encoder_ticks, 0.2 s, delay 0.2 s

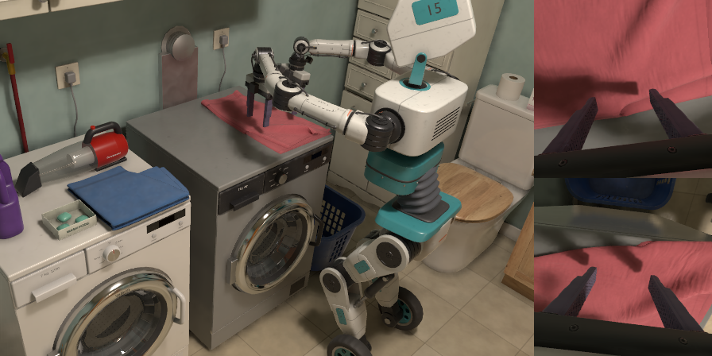R joints 98 6 -103 46 -68 80 -46, 611 -43 902, 2 17 -98, -99 12 1, 86. L joints 96 16 -93 53 95 -92 -60, 606 138 912, 1 -1 -100, -99 13 -2, 86. Torso joints 303. Base. Camera -642 1626 1937, 52 -65 -56, -75 -66 8
3165,2121,875,2566,1272,2962,1522,86,3137,2226,993,2652,3127,1007,1367,86,303,0,0,2048

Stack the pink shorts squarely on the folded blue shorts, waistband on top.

3151,2123,870,2572,1265,2945,1529,86,3101,2131,992,2459,3112,1016,1269,86,303,0,0,2048
